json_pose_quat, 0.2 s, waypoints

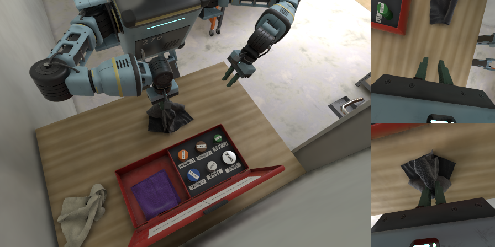R 412 -130 959, 1 0 -100, 3 -100 0, 11. L 429 161 988, -1 -42 -91, -100 0 1, 26. Base. Camera 838 -279 1690, -38 24 -89, 44 90 5
{"right": {"position": [0.412, -0.130, 0.959], "rotation": [0.000, -1.000, -0.015, -0.007], "gripper": 0.011}, "left": {"position": [0.429, 0.161, 0.988], "rotation": [0.157, 0.691, -0.690, 0.149], "gripper": 0.026}, "base": [0.000, 0.000, 0.000]}

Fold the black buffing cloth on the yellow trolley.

{"right": {"position": [0.406, -0.139, 0.970], "rotation": [0.001, -0.996, -0.089, -0.007], "gripper": 0.006}}
